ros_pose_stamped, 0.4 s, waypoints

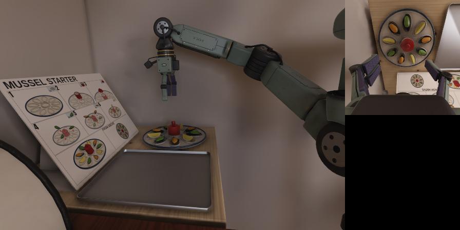R 679 -315 163, 0 0 -100, 2 100 0, 106. Base. Camera 527 411 270, 18 -95 -24, -98 -18 -5
pose: {position: {x: 0.6791, y: -0.3148, z: 0.1626}, orientation: {x: -0.009, y: -1.000, z: 0.001, w: 0.002}}
gripper: {position: 0.1064}
base: {forward: 0.0000, left: 0.0000, turn_left: 0.000}

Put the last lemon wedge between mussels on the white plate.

pose: {position: {x: 0.6882, y: -0.2958, z: 0.1630}, orientation: {x: -0.007, y: -1.000, z: 0.001, w: -0.002}}
gripper: {position: 0.1200}
base: {forward: 0.0000, left: -0.0010, turn_left: 0.000}
